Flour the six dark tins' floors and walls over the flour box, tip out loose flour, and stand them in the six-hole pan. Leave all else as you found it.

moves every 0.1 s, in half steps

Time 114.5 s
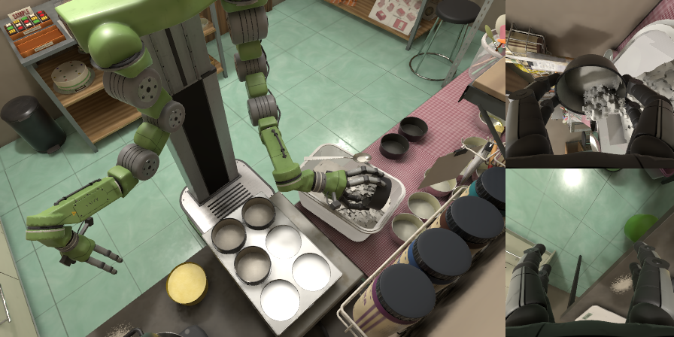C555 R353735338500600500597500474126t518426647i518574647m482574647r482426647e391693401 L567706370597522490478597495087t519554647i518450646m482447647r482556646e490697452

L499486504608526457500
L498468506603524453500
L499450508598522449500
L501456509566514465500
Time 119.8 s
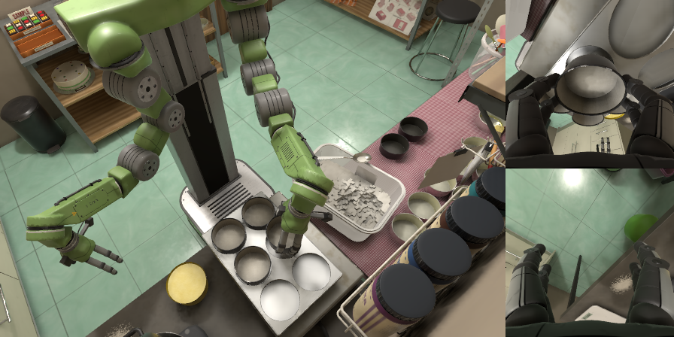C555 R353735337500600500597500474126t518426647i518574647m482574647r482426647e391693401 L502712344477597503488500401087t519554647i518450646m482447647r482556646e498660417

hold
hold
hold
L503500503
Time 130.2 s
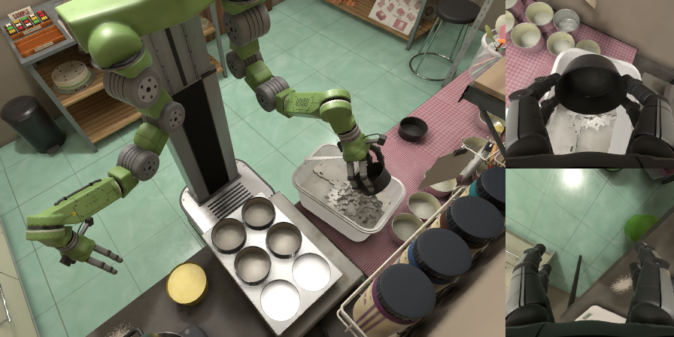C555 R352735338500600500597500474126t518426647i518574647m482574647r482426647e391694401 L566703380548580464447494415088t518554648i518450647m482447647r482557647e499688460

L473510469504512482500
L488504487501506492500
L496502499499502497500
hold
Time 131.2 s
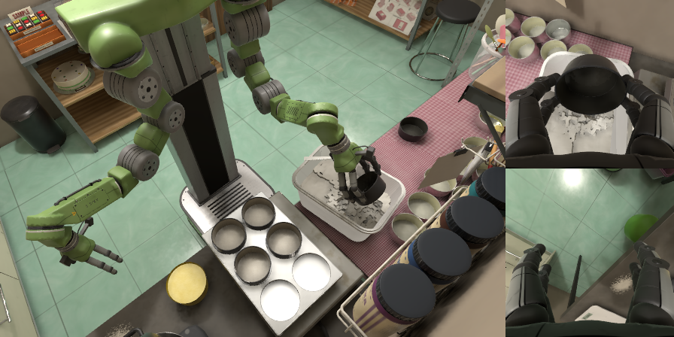C555 R353735338500600500597500474126t518426647i518574647m482574647r482426647e391694401 L563705375552577463443500418088t518554648i518450647m482447647r482557647e496689459

hold
hold
L506520496495500492500
L512544490491500484500
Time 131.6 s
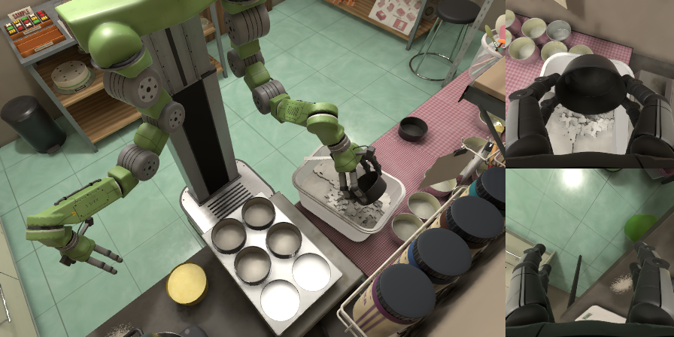C555 R353735338500600500597500474126t518426647i518574647m482574647r482426647e391694401 L564706375554575462443500418088t518554648i518450647m482447647r482557647e496691460

L519570484483500477500
L523586479479500471500
L518590479480500473500
L514582486484500479500
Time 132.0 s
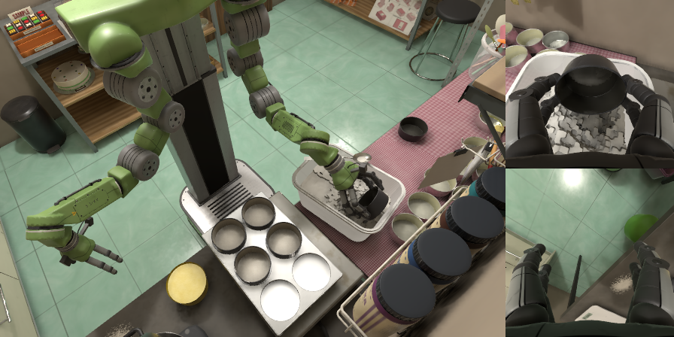C555 R353735338500600500597500474126t518426647i518574647m482574647r482426647e391694401 L568722370566560454443500418088t518554648i518450647m482447647r482557647e492701465

L507570494492500488500
L497556503
L489536513
L482526521
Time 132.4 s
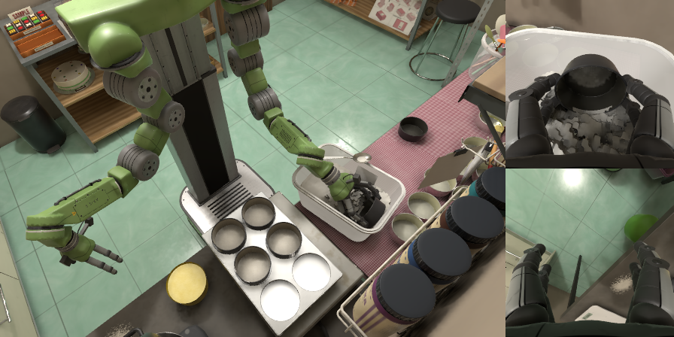C555 R352735338500600500597500474126t518426647i518574647m482574647r482426647e391694401 L568733369569554452443500418088t519554648i518450647m482447647r482557647e491706468

L476520525501500503500t500483499i500529497m500529498r500467498
L472518528
L472514530503500503500
L472512530
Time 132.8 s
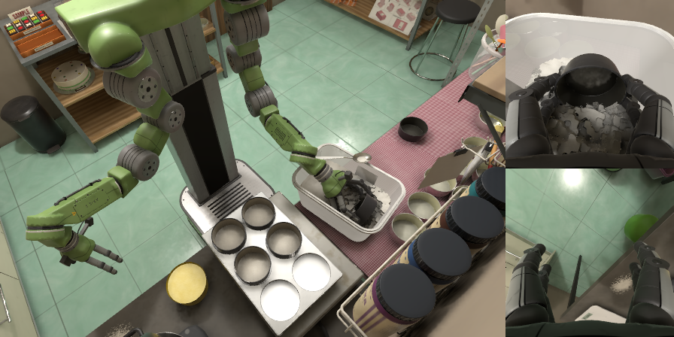C555 R353735338500600500597500474126t518426647i518574647m482574647r482426647e391694401 L563735374569554452443500418088t519554647i518450646m482447647r482556646e487707474

L474506529
L478500526503500503500
L482494521505500508500
L487488517511498515500
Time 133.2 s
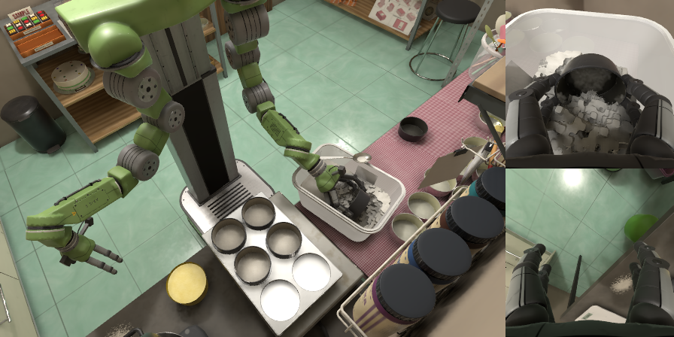C555 R353735338500600500597500474126t518426647i518574647m482574647r482426647e391694401 L559734378568556452443500418088t519554647i518450646m482447647r482556646e485707478

L496476509519498524500
L504464501523500534500
L508458496526500540500
L509454493524498539500
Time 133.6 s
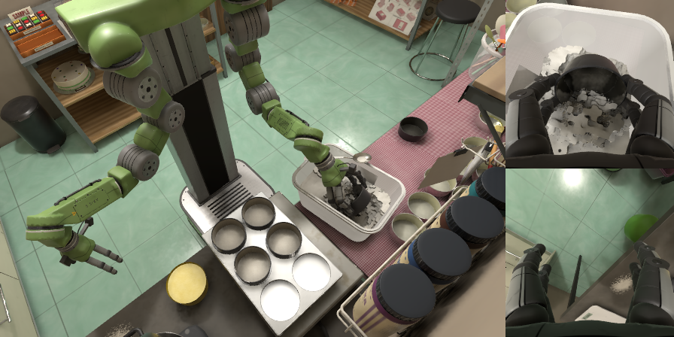C555 R353735338500600500597500474126t518426647i518574647m482574647r482426647e391694401 L559728379554576463443500418088t519554647i518450647m482447647r482556646e491700468

L509448493511488538500
L510438495493474540500
L511430498469450542500
L511426498450432541500
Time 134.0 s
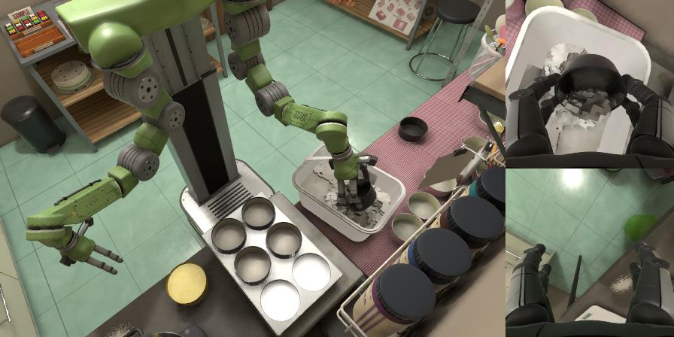C555 R353735337500600500597500474126t518426647i518574647m482574647r482426647e391694401 L560716377536587467463481409088t519554647i518450647m482447647r482556646e499691458

L510438497453438534500
L507454498466454523500
L504474501482476513500
L501490503494492504500
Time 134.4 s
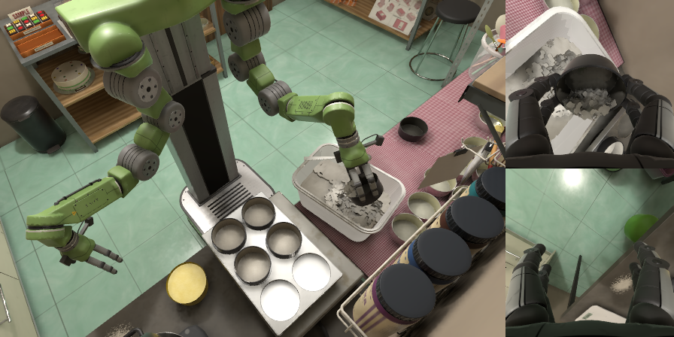C555 R353735338500600500597500474126t518426647i518574647m482574647r482426647e391694401 L562706376533584457501454411088t519554647i518450647m482447647r482556646e502690458

hold
hold
hold
hold
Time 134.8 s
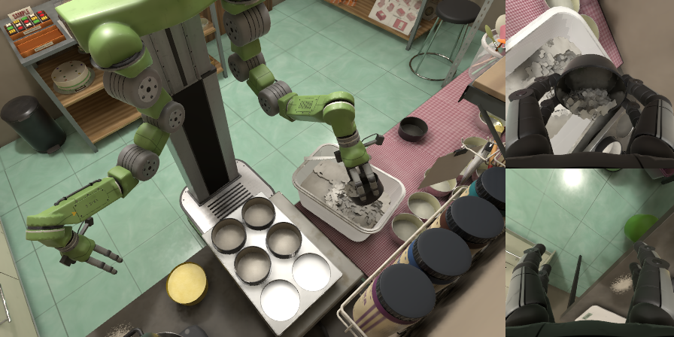C555 R353735338500600500597500474126t518426647i518574647m482574647r482426647e391694401 L562706376533584457502454411088t519554647i518450647m482447647r482556646e502690458

hold
hold
hold
hold
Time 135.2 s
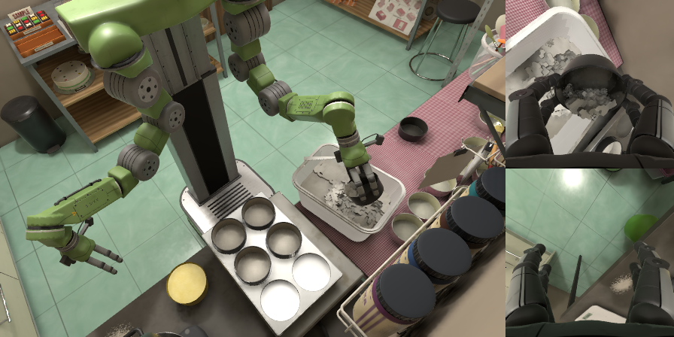C555 R353735338500600500597500474126t518426647i518574647m482574647r482426647e391694401 L562706376533584457501454411088t519554647i518450647m482447647r482556646e502690458

hold
L503500503485480501500
L509500505470456501500
L514502507452432503500
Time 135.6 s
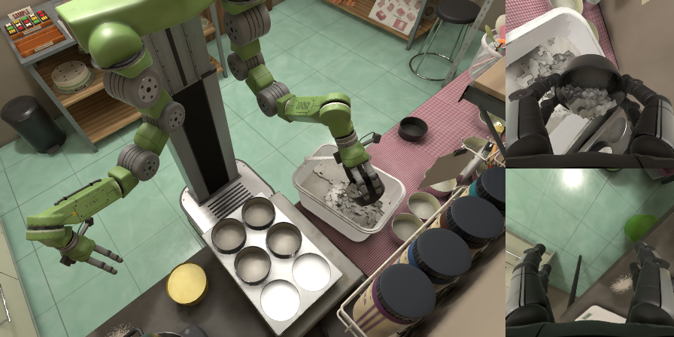C555 R353735337500600500597500474126t518426647i518574647m482574647r482426647e391694401 L563706376539580454515445418088t519554647i518450647m482447647r482556646e500694460

L519502507435416503500
L519506507427412501500
L517504506425414502500
L514502503428422516500
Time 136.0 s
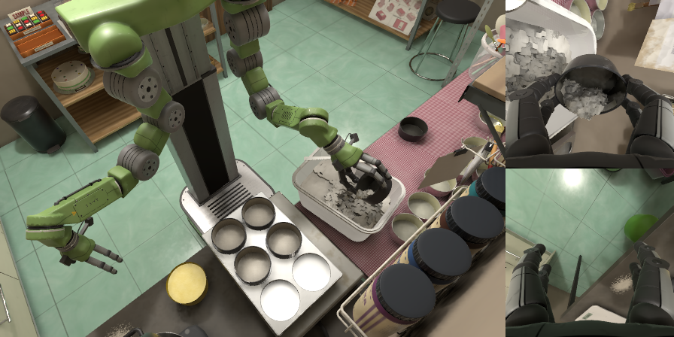C555 R353735338500600500597500474126t518426647i518574647m482574647r482426647e391694401 L568707377568556453552418476088t519553647i518450647m482447647r482556646e492705467

L511500500429430535500
L510496497437436560500
L506494496445440580500
Re500502500 L503490493454436583500e552448436
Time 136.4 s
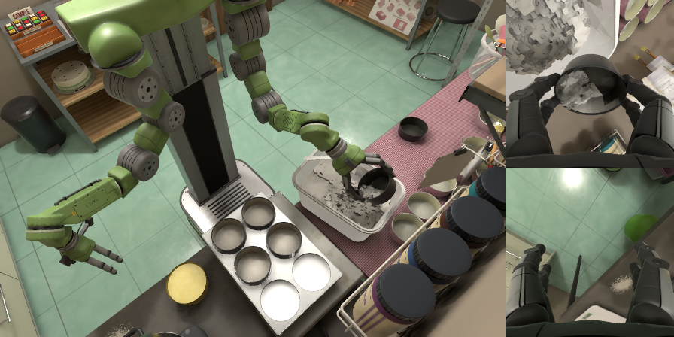C555 R353735337500600500597500474126t518426647i518574647m482574647r482426647e391694401 L569707376565564460575449542088t519553647i518450647m482447647r482556646e496703460

L501490492464430580500
L498488493462418563500
L496488494460406545500
L494486493456400531500
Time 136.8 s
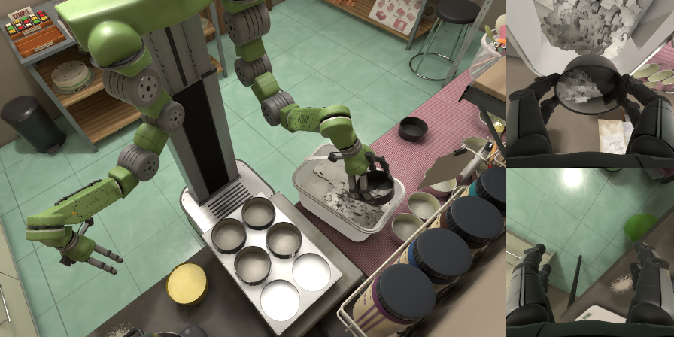C555 R353735337500600500597500474126t518426647i518574647m482574647r482426647e391694401 L569705374550582472546501589088t519554647i518450647m482447647r482556646e504694449

L495484496452404519500
L492486499441426493500
L493488502430446463500
L492490504428464441500
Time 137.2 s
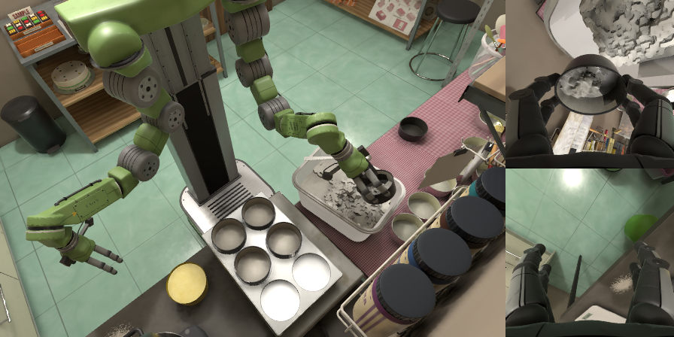C555 R353735337500600500597500474126t518426647i518574647m482574647r482426647e391694401 L568703373568568472495542590088t519554647i518450647m482447647r482556646e498701450

L492486504434478431500
L492480499468498420500
L493476495512508411500
L493466491550506408500
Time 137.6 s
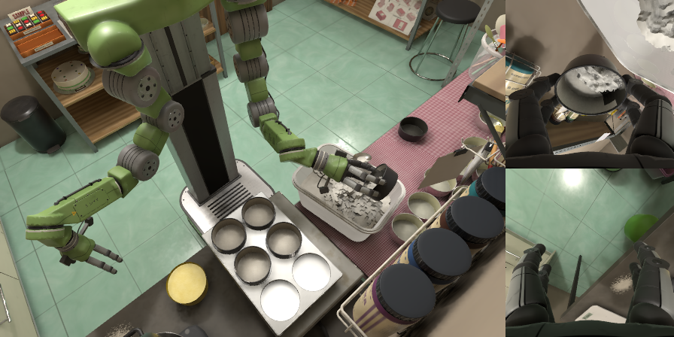C555 R352735338500600500597500474126t518426647i518574647m482574647r482426647e391694401 L568697373592514465521559578088t519554647i518450647m482447647r482556646e488713465

L495458490572500410500
L500470496587494426500
L502494501599490445500
L504518506608490463500
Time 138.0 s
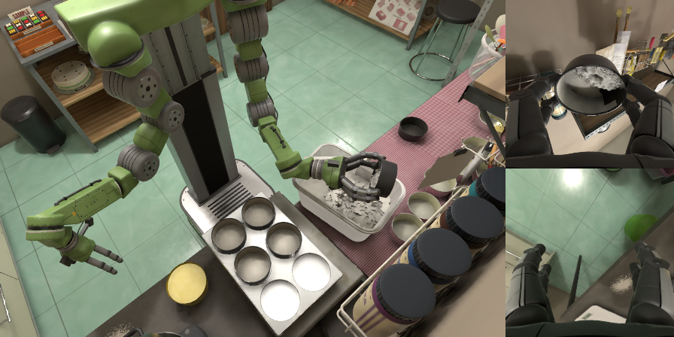C555 R353735337500600500597500474126t518426647i518574647m482574647r482426647e391694401 L567691371592485464534486593088t519554647i518450647m482447647r482556646e488714466

L504536506612490474500
L505550504616492481500
L505554504618494487500
L503548503618502488500
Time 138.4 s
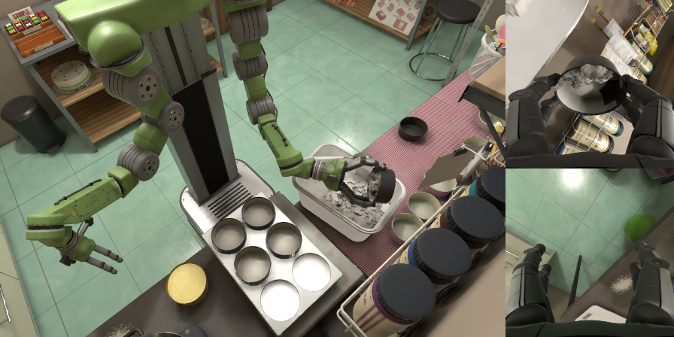C555 R353735338500600500597500474126t518426647i518574647m482574647r482426647e391694401 L568701372593502463521416550088t519553647i518450647m482447647r482556646e487712467

L501538503616512488500
L501520503614522485500t499483500i500530497r500467498
L499508502614528485500
L498502499613528483500
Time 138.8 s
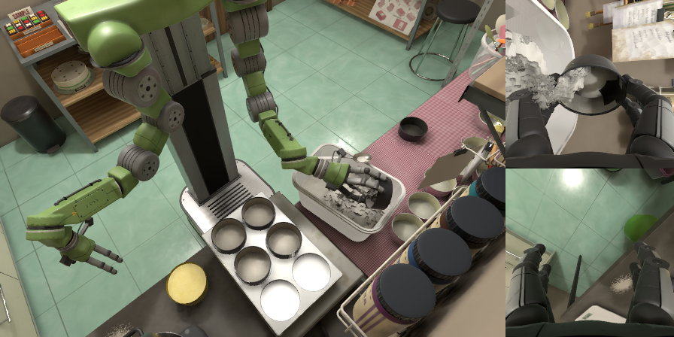C555 R353735338500600500597500474126t518426647i518574647m482574647r482426647e391694401 L568707372589524462512406467088t519553647i518450647m482447647r482556646e488708467

L498500499614530481500
L499500497615530479500
L499500497613530478500
L499500497612530476500
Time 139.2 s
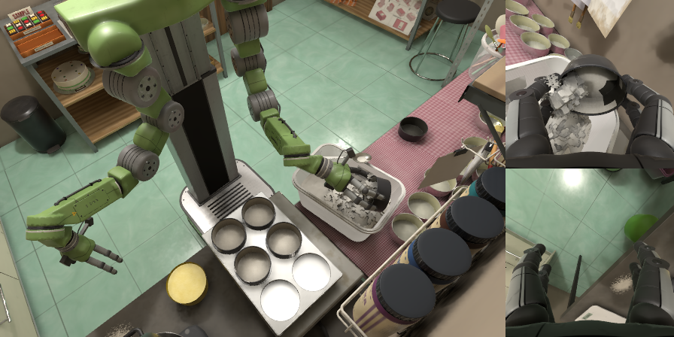C555 R353735338500600500597500474126t518426647i518574647m482574647r482426647e391694401 L568709371587539469490453412088t519553647i518450647m482447647r482556646e490701461

L498498499612532474500
L496498499612532474500
L496496499610530473500
L496490499610530469500
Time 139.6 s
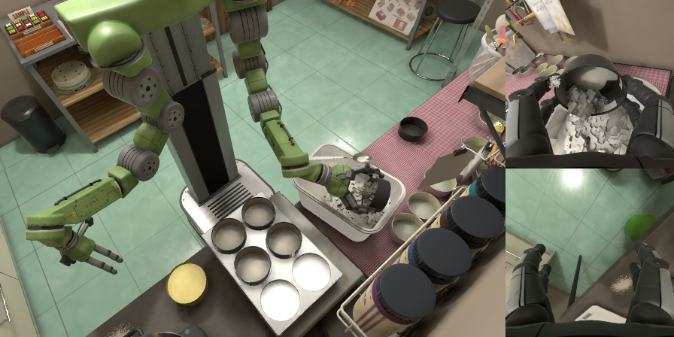C555 R353735338500600500597500474126t518426647i518574647m482574647r482426647e391694401 L567709370589542483467535412088t519553647i518450647m482447647r482556646e491694454

L496488499609530466500
L498490499607530465500
L497494501608528463500
L497492503608528462500
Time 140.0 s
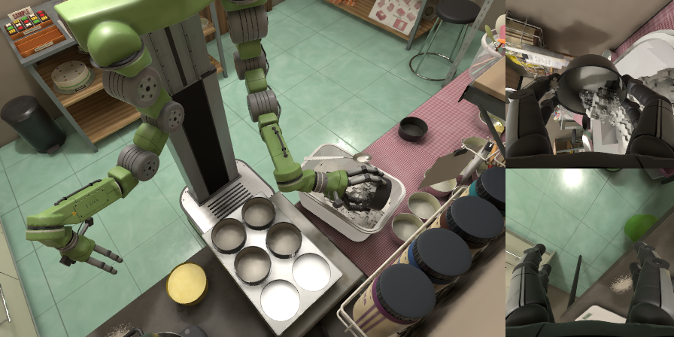C555 R353735338500600500597500474126t518426647i518574647m482574647r482426647e391694401 L567706370597525491474595485088t519554647i518450647m482447647r482556646e490691451

L499486504607526459500
L498468506604524451500
L499452508598522449500
L501456509566514465500
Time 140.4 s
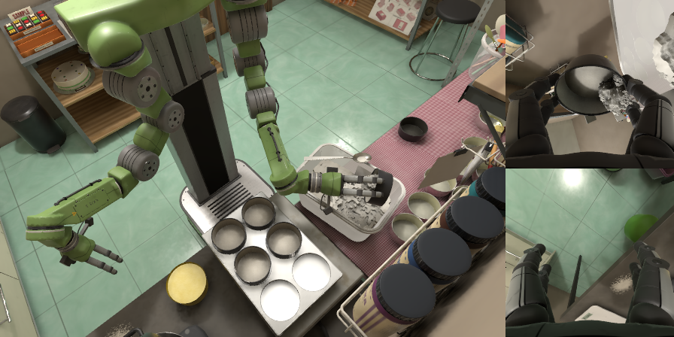C555 R353735338500600500597500474126t518426647i518574647m482574647r482426647e391694401 L567699370599499483511580559088t519554647i518450647m482447647r482556646e488691456

L502476511527504491500
L506504513476492525500
L508524514432480551500
L508524514406472557500
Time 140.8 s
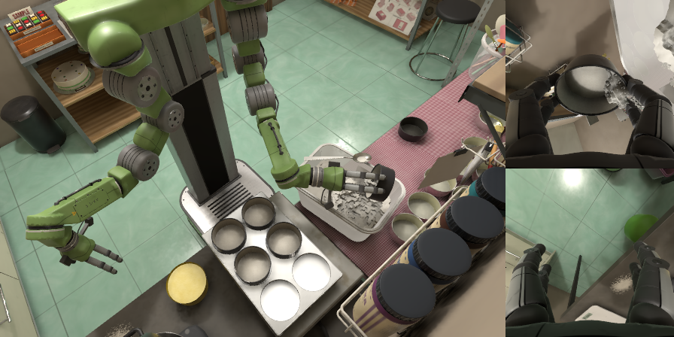C555 R353735338500600500597500474126t518426647i518574647m482574647r482426647e391694401 L568699372598511486497587550088t519554647i518450647m482447647r482556646e489689456

L506516513398468551500
L505508515395468542500
L503502514392466537500
L503500514394464533500
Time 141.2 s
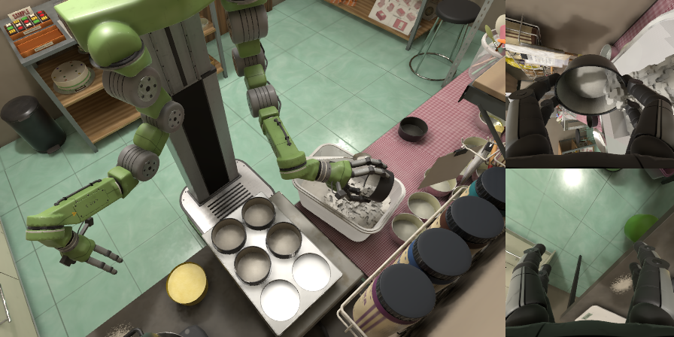C555 R353735338500600500597500474126t518426647i518574647m482574647r482426647e391694401 L568703375593536490463589472088t519554647i518450647m482447647r482556646e490690455

L505496515392466532500
L505482515391468528500
L503464514394472520500
L500450511398486494500
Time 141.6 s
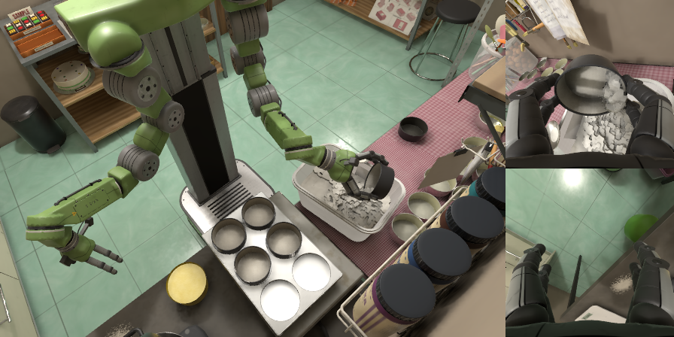C555 R353735338500600500597500474126t518426647i518574647m482574647r482426647e391694401 L569701377588544481462540416088t519554647i518450647m482447647r482556646e490694460

L497442507405498462500e475544566
L494440504416506445500e476544564
L493442502426514440500
Re502492501 L494446498431522444500e494536521
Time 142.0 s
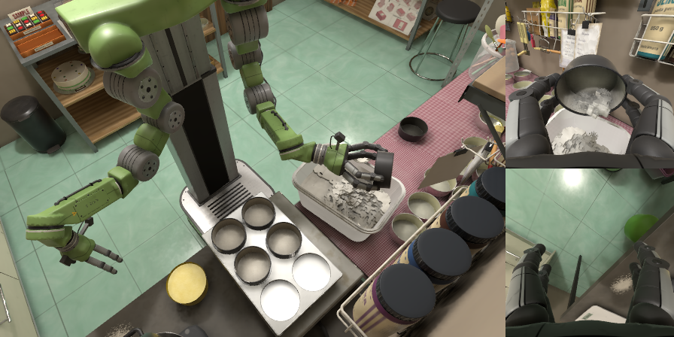C555 R352735338500600500597500474126t518426647i518574647m482574647r482426647e391695401 L569687377593501464465487407088t519554647i518450647m482447647r482556646e486704472

L497446497430530459500
L496452499437534474500
L499462502451528488500
L499474502470520495500
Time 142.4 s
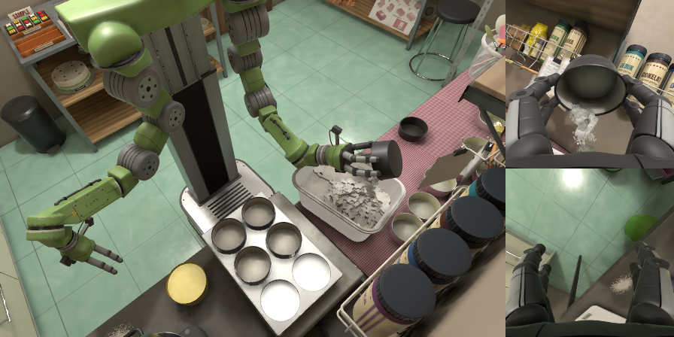C555 R353735338500600500597500474126t518426647i518574647m482574647r482426647e391693401 L568675377581460457442458431088t519553647i518450647m482447647r482556646e487709474

Re500498500 L499488502485510499500e503520497
hold
hold
L501496503
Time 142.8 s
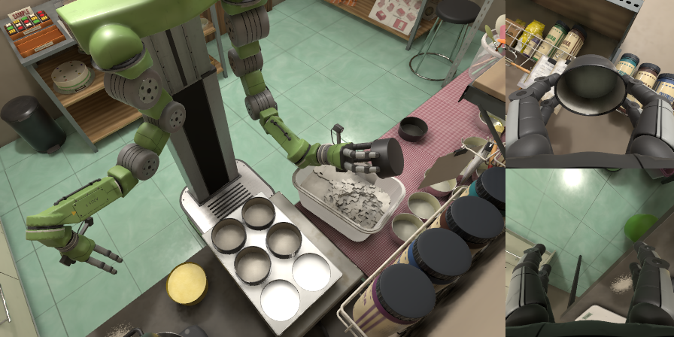C555 R353735337500600500597500474126t518426647i518574647m482574647r482426647e391693401 L568673376577455456437452439088t519553647i518450647m482447647r482556646e487712474

hold
hold
hold
hold
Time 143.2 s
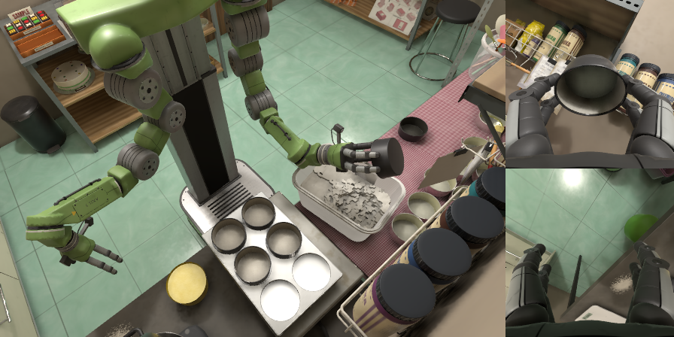C555 R353735338500600500597500474126t518426647i518574647m482574647r482426647e391693401 L568673377577455456437452439088t519553647i518450647m482447647r482556646e487712474

L493498495497504507500
L484498485493510519500
L473496475487518536500
L463496463482522553500
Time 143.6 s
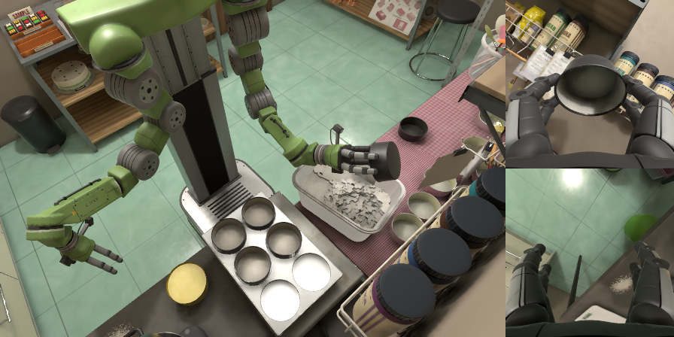C555 R353735338500600500597500474126t518426647i518574647m482574647r482426647e391693401 L565673373580464452441440446088t519553647i518450647m482447647r482556646e487710474

L451498449477526568500
L443502440473528577500
L441504435473524584500
L442506433474520586500
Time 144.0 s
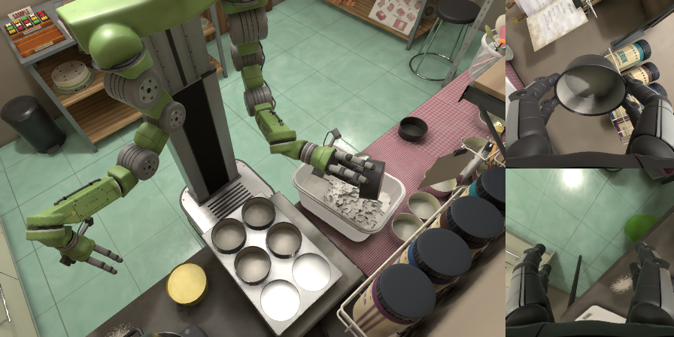C555 R353735338500600500597500474126t518426647i518574647m482574647r482426647e391693401 L554675360581499441476408469088t519553647i518450647m482447647r482555646e486702468

L440510433474512586500
L441516435477504590500
L443520436482496589500
L443526436485488591500
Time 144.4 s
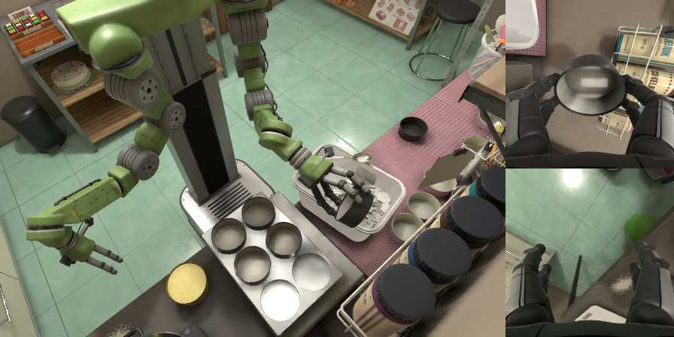C555 R353735337500600500597500474126t518426647i518574647m482574647r482426647e391693401 L540679345567537435537408486088t519553647i518450647m482447647r482555646e487693453

L447534437490480588500
L448540438496472586500
L452548441503464582500
L455558445511460579500
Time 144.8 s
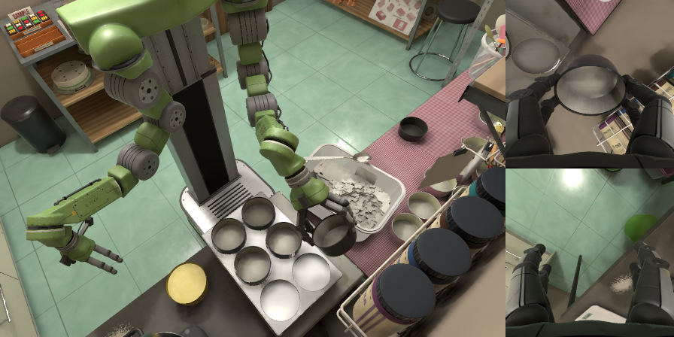C555 R353735338500600500597500474126t518426647i518574647m482574647r482426647e391693401 L528690331544571445586449502088t519553647i518450647m482447647r482555646e490680434

L463566452519456573500
L472572462524454567500
L482570474525458554500
L489564485523466541500
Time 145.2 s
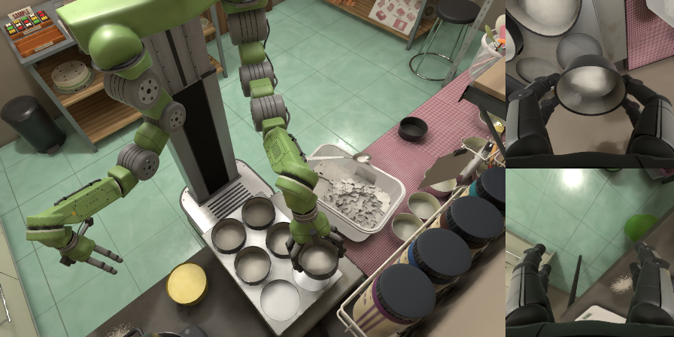C555 R353735337500600500597500474126t518426647i518574647m482574647r482426647e391693401 L520705323518594470595491529088t519553647i518450647m482447647r482555646e495664416

L496546494514478525500
L500528500508490514500
L501514503502496505500
hold
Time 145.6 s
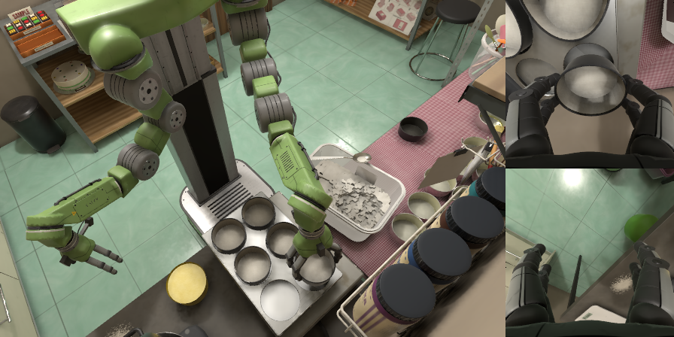C555 R353735338500600500597500474126t518426647i518574647m482574647r482426647e391693401 L519712321508598479592501539088t519554647i518450647m482447647r482556646e498659410

hold
hold
L499506504
L496512505499502502500
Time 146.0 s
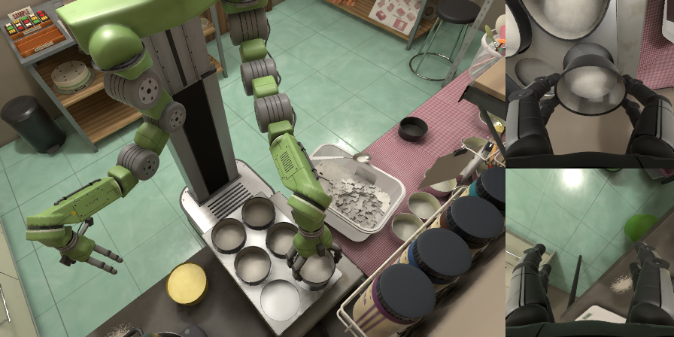C555 R353735338500600500597500474126t518426647i518574647m482574647r482426647e391693401 L519713321508597479592501539088t519554647i518450647m482447647r482556646e498659410

L493522506
L494526504
L494530504
L497530503
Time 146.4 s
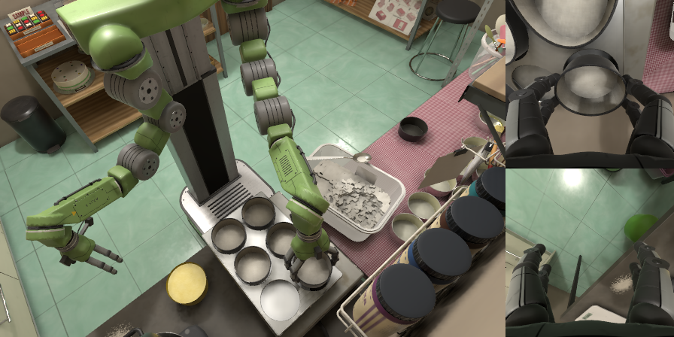C555 R353735338500600500597500474126t518426647i518574647m482574647r482426647e391693401 L518719322507597479592501538088t519554647i518450647m482447647r482556646e497663411

L499526504
L500518504
L501512503
L501508503
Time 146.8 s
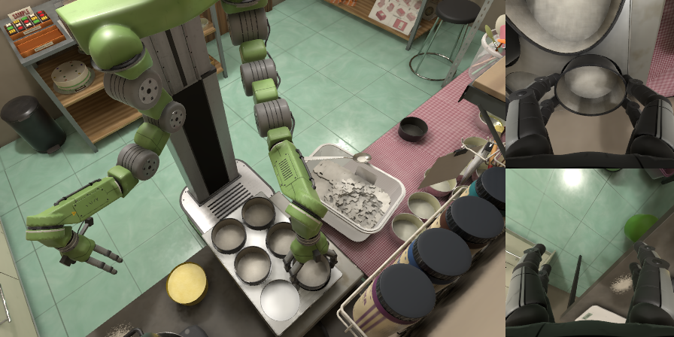C555 R353735338500600500597500474126t518426647i518574647m482574647r482426647e391693401 L517724322507598479592501538088t519554647i518450647m482447647r482556646e497665411

hold
hold
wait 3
L498498506
hold
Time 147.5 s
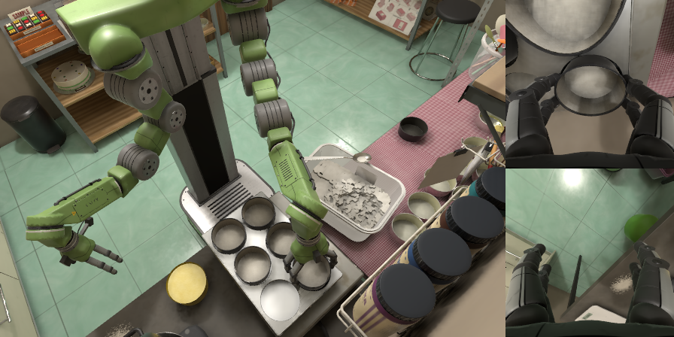C555 R353735338500600500597500474126t518426647i518574647m482574647r482426647e391693401 L517724322507597479592501538088t519554647i518450647m482447647r482556646e497665411

hold
L501496503
hold
Lt500487500i500523498m500522499r500475499
Lt500496500i500508500m500508500r500492500
L499500504t500501500i500499500m500499500r500501500
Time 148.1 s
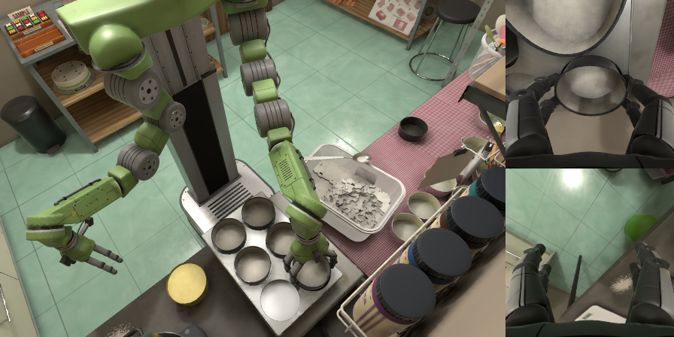C555 R353735338500600500597500474126t518426647i518574647m482574647r482426647e391693401 L517724322507597479592501538088t519554647i518450647m482447647r482556646e497665411

Lt500501500i500499500m500499500r500501500
L500496504t500501500i500498500m500498500r500501500
Lt500502500i500498500m500498500r500501500
L501494503t500506500i500493500m500495500r500505500
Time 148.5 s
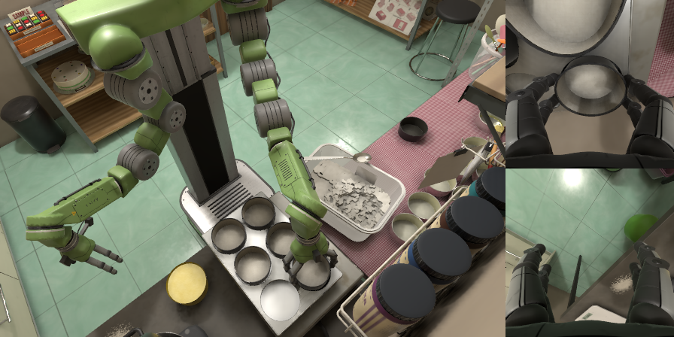C555 R353735338500600500597500474126t518426647i518574647m482574647r482426647e391693401 L517724322507597479592501538094t519557647i518447646m482444647r482559646e497665411

Lt500507500i500490500m500492500r500508501
L499492504m500494500
L499488504m500497500r500501500
L500478504i500499500r500497500
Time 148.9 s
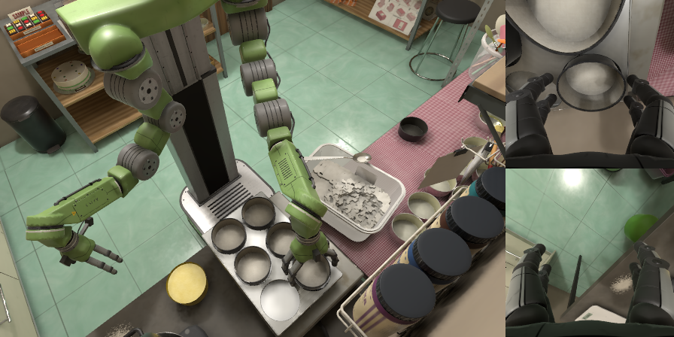C555 R353735338500600500597500474126t518426647i518574647m482574647r482426647e391693401 L517722322507597479592501538110t519563647i518438647m482437647r482565647e497665411

L502458505
L504440508500498500500t500502500i500498500m500498500r500501500
L514434520500496500500t500503500i500496500m500496500r500503500
L526440538498492499500r500503500
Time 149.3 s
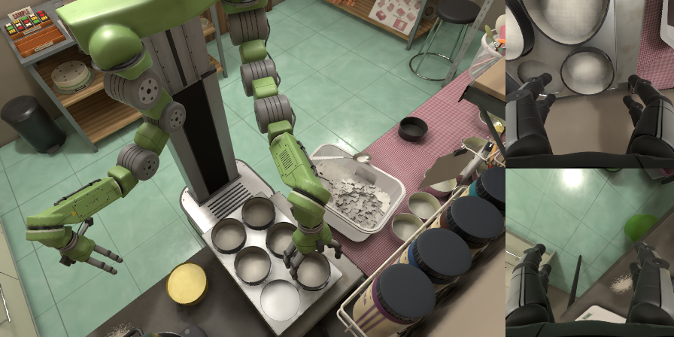C555 R352735337500600500597500474126t518426647i518574647m482574647r482426647e391693401 L519710324508597478592501540115t519566647i518435647m482435647r482565647e498662412

L546456560498486499500
L563474581500480500500
L575488596500476500500
L582496606501474498500e525532565
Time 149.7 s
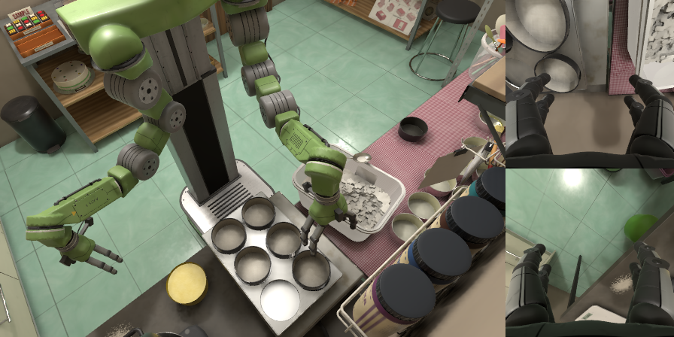C555 R353735338500600500597500474126t518426647i518574647m482574647r482426647e391693401 L533705341512597478585502553117t519566647i518434646m482433647r482566647e502668423

L585500609501472498500e525528565
L585502609501472498500e524524562
L585504609503472499500e523522560
Re500502500 L585502609501472498500e523516558
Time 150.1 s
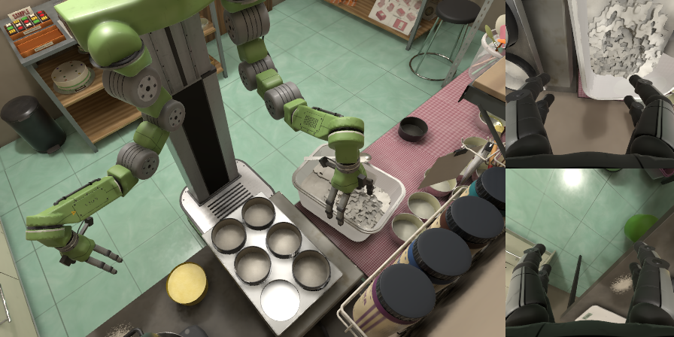C555 R352735338500600500597500474126t518426647i518574647m482574647r482426647e391692401 L551705364517597480572502569117t519566647i518434646m482433647r482566647e507674437

L587502609501472498500
L587504609501472498500
L587504609501472498500
L585508609501472498500
